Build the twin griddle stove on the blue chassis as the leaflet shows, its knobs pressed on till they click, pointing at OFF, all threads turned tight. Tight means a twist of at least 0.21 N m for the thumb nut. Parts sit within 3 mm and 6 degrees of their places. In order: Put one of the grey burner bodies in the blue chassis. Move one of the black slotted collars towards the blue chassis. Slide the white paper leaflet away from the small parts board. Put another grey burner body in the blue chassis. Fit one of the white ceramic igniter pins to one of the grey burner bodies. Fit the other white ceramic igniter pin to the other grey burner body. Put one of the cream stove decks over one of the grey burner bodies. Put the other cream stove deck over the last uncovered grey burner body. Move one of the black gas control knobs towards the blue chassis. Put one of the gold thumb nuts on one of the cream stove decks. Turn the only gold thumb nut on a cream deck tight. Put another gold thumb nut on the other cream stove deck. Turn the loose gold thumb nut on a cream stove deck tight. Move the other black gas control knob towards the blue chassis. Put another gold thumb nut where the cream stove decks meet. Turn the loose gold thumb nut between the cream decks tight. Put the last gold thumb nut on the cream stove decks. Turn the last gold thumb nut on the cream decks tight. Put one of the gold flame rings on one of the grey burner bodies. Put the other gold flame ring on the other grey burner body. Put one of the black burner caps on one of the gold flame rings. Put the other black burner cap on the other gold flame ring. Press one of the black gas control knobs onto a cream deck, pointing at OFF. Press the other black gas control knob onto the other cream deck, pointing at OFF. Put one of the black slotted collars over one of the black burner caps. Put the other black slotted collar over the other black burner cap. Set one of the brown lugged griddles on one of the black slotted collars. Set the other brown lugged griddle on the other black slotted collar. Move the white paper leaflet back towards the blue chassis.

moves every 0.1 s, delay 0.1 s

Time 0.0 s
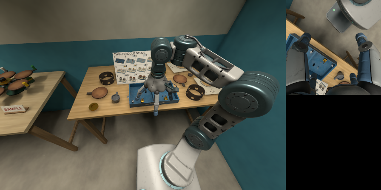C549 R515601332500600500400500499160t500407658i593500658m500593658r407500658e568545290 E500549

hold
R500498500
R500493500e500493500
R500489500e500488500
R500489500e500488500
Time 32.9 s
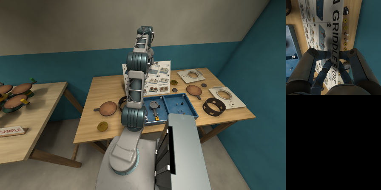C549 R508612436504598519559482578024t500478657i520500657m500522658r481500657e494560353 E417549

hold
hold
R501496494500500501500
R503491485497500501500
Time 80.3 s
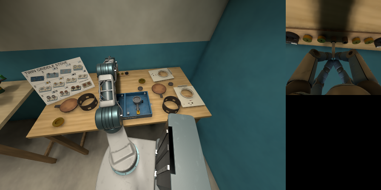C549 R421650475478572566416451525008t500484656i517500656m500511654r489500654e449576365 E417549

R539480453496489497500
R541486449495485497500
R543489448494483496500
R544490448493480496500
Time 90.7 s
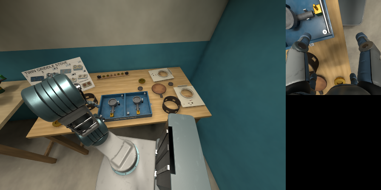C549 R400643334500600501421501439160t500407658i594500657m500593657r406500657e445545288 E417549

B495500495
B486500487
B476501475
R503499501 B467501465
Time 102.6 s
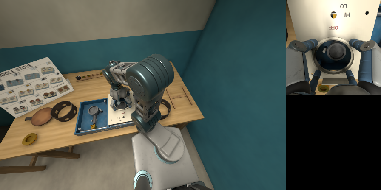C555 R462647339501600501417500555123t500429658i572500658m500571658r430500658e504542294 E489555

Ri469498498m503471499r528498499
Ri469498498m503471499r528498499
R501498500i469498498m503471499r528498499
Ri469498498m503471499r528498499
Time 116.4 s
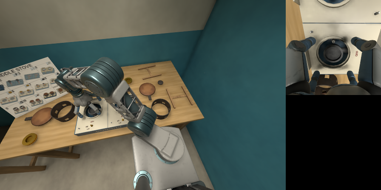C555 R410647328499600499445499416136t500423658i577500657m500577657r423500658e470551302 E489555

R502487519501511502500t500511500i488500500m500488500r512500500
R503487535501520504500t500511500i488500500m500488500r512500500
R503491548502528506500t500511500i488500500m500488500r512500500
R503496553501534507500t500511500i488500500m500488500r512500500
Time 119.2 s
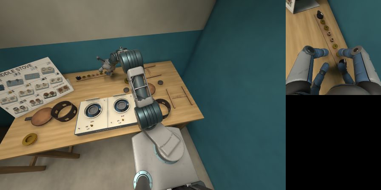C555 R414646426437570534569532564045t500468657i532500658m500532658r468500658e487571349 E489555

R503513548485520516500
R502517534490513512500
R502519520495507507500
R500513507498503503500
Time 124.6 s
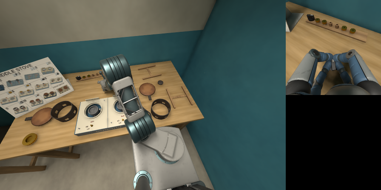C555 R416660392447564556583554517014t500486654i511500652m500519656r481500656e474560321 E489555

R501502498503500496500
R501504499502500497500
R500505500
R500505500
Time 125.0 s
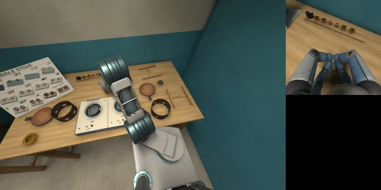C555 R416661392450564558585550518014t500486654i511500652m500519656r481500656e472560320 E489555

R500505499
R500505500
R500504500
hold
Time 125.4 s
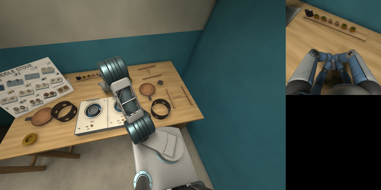C555 R416663392450564558585549518014t500486654i511500652m500519656r481500656e471561321 E489555

hold
hold
hold
hold
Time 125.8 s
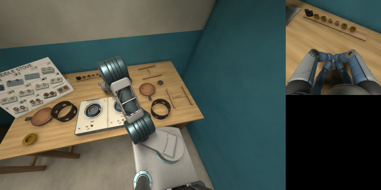C555 R416664391450564558585549518015t500486654i511500652m500519656r481500656e471561321 E489555

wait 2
Rr509500496
Rt500497501i503500501m500494497r505500497
Rt500491502i511500503m500502499r497500499
Rt500486503i517500505m500509501r490500501
Rt500487502i516500504m500510501r489500501
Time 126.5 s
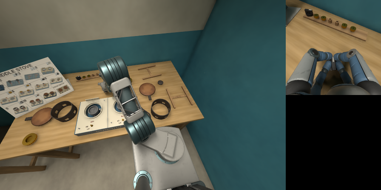C555 R416664391450564558585549518022t500480656i517500654m500521656r480500656e471561321 E489555

Rm500509501r490500502
R500500500m500505501r491500502
Rm500504501r491500502
hold
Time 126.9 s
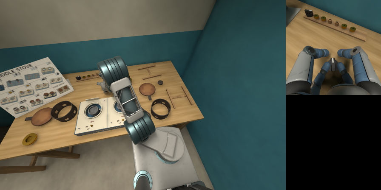C555 R416663392450564558585550518042t500470657i530500658m500530657r473500656e471561321 E489555

Rr491500503
Rm500499500r490500503
Rm500499500
Rr489500504
hold
Rr488500504
Rt500494500i507500500m500506500r481500503
R500502499t500490500i510500500m500510500r475500502
Ri509500500r473500502
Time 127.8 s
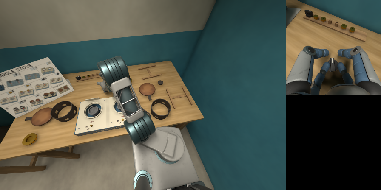C555 R416663392450564558585550518047t500466657i533500658m500533658r471500656e472561321 E489555

R500503499r474500502
R500502499r475500503
R500493499r475500503
R499482501500498499500
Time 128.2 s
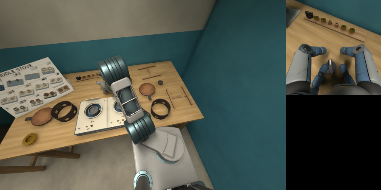C555 R416661392450564558585550518061t500460657i540500658m500540658r461500656e472560320 E489555

R496476513504492495500r482500502
R493475528509485490500r500500501
R491482536513480485500r514500499
R491490536515476483500r517500499
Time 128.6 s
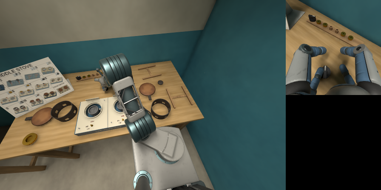C555 R414653397448564556585542530062t500460657i540500658m500540658r442500659e475558321 E489555

R491494531516474483500r513500499
R493496528516474484500r507500499
R494498526517474485500
R494499525517475485500
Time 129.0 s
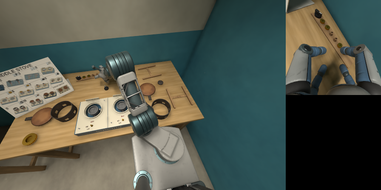C555 R410650410445565552575511566062t500460657i540500658m500540658r458500658e477562331 E489555

R494499525518475485500
R493499525518474486500
R493500528518474486500
R493502532518475487500
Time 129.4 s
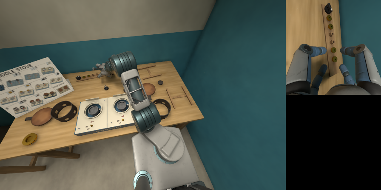C555 R407650421441565547545478587062t500460657i540500658m500540658r459500657e479568340 E489555

R491505536518477488500
R490509536516480490500
R493515526511486494500
R497517514506492497500
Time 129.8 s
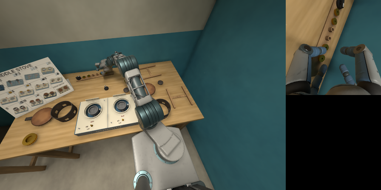C555 R403652435438565543508451587062t500460657i540500658m500540658r459500657e480581352 E489555

R499511505
R499504501
hold
R500500500
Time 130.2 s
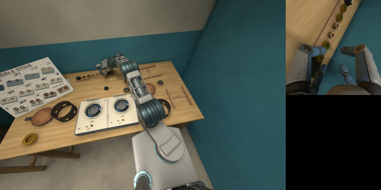C555 R402657439436565542501446584062t500460657i540500658m500540658r459500657e481589356 E489555

hold
hold
R500505501
R501510501
R501511501
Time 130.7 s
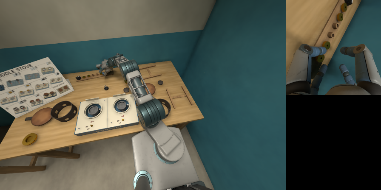C555 R402658439436565542501446584062t500460657i540500658m500540658r459500657e480589356 E489555

R501508500
R500504500
hold
hold
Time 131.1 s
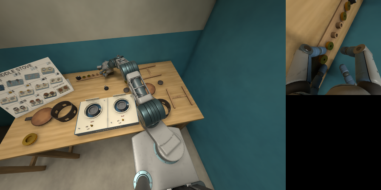C555 R403661439436565542501446584062t500460657i540500658m500540658r459500657e480592357 E489555

hold
R502502498t500511500i488500500m500488500r512500500
R504505497
Rt500511500i487500500m500488500r512500500
Rt500501500i497500499m500497499r503500499
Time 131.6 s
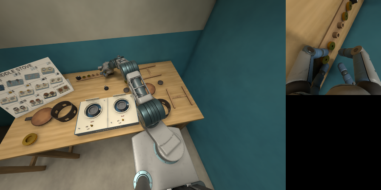C555 R404662438436565542501446584043t500469657i531500658m500531658r469500658e481591357 E489555

R500500500t500502498i495500497m500495497r505500497
Rt500505497i492500496m500492496r510500495
Rt500507497i491500496m500491496r511500496
Rt500507498
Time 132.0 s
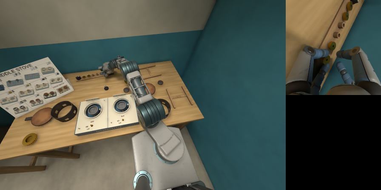C555 R404662438436565542501446584035t500470656i523500655m500524655r471500656e481591357 E489555

hold
R500493499500499500500
R500481497
R500470487500498499500
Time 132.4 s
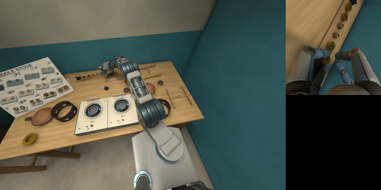C555 R404661438436564542500446584029t500471656i519500653m500519653r471500657e481590357 E489555

R499465470499496498500
R497468455499493497500
R497476444499492497500e498458467
R496485437498490496500
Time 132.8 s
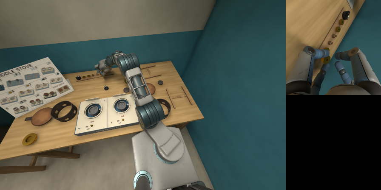C555 R403646421435567536492447584029t500471656i519500653m500519653r471500657e481571346 E489555

R494491434498489496500
R496494435498487496500
R497496436498485496500
R495496435498483496500
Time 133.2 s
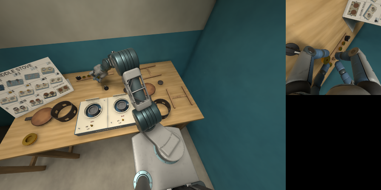C555 R401643397433570525477449583029t500471656i519500653m500519653r471500657e482561336 E489555

R495496434498481497500
R496496435498480498500
R496496435498480499500
R495496434498480500500
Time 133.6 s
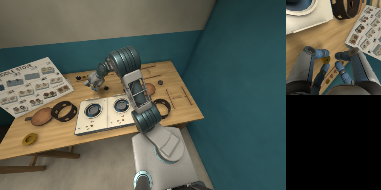C555 R399642370432573506454451574029t500471656i519500653m500519653r471500657e483554326 E489555

R495496434498480501500
R496496435498481502500
R496496435498482503500
R495496435498484504500
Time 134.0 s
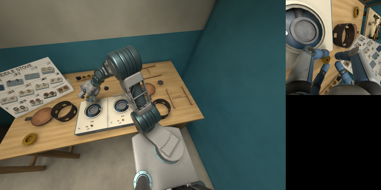C555 R397640339431571484436451559029t500471656i519500653m500519653r471500657e484550317 E489555

R495496435499486504500
R496497435499488503500
R496499435499490503500
R496504439499492503500
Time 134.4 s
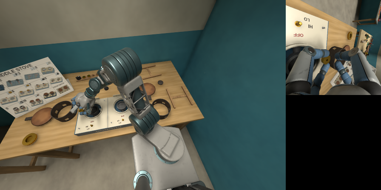C555 R396639311432567471429448547029t500471656i519500653m500519653r471500657e483547308 E489555

R497510447499494503500
R498517462499496502500
R499521478499497501500
R500518491
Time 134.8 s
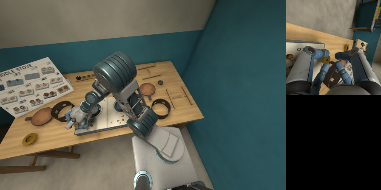C555 R395645294432564466428446543029t500471656i519500653m500519653r471500657e478548304 E489555

hold
hold
hold
hold
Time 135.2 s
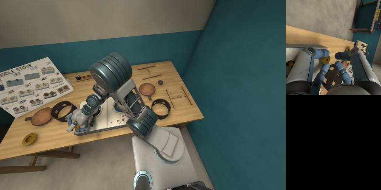C555 R395647293432564465427446543029t500471656i519500653m500519653r471500657e476549305 E489555

R500500500
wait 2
R499501499501499499500
R499502499501499498500
R499504499
R500505500
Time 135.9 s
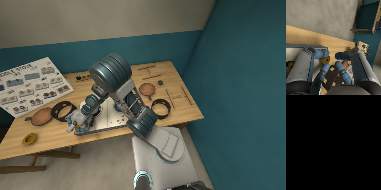C555 R394648293433566465426447542029t500471656i519500653m500519653r471500657e476549305 E489555

R500505500
R500505500
R500505500
R500504500
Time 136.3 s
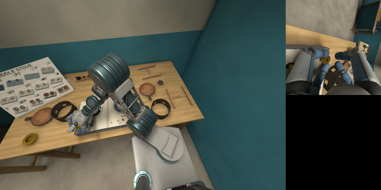C555 R394650293433566465426447542029t500471656i519500653m500519653r471500657e474550306 E489555

R500502500
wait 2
R500501500t500503499r505500498
Rt500501500r499500500
Rt500498500i502500500m500502500r498500500
Rt500496500i505500500m500505500r496500500
Rt500492500i512500502m500512502r493500500
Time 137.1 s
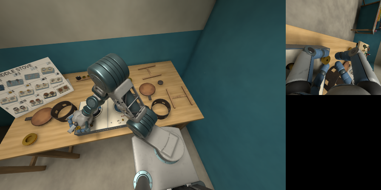C555 R394651293433566465426447542033t500469656i520500653m500521653r469500657e474550306 E489555

Rt500491500i514500503m500514503r491500500
Rt500495501i513500504m500512504r495500501
Rt500497501i509500503m500508503r496500501
R500500500t500485501i517500502m500516502r484500501
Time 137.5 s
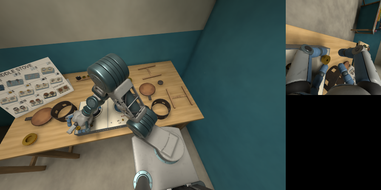C555 R394651293433566465426447542053t500463657i535500657m500535657r463500657e474550306 E489555

R500500500t500469500i526500501m500526501r468500500
R501494500501499500500t500463498i526500500m500527500r461500498
R501485500503498499500t500464498r462500497
R498480500509493499500t500488499r466500496e514491480
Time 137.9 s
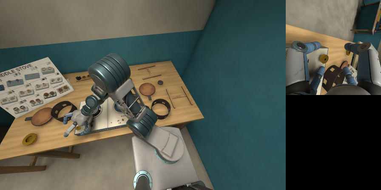C555 R394648293433566465426446540108t500432656i559500658m500559658r444500657e475549305 E489555

R494481499518484499500t500506502r480500498
R492487498524478499500t500512502r506500502
R491493499526475498500r516500503
R492497500525474497500r516500503
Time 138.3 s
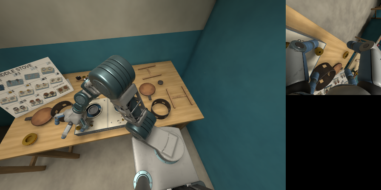C555 R392641293444577470419441500111t500434657i564500657m500564657r426500656e479546296 E489555

R492499499523474497500
R493501499522473497500
R494503499521472496500r502500500
R495504498520471495500
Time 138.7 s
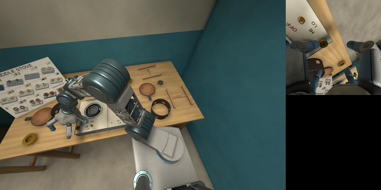C555 R389642293457587477425451456111t500435657i564500657m500564657r435500658e476547294 E489555

R496505498518470494500
R497505499517470494500
R498505500516470493500
R498506499515469492500
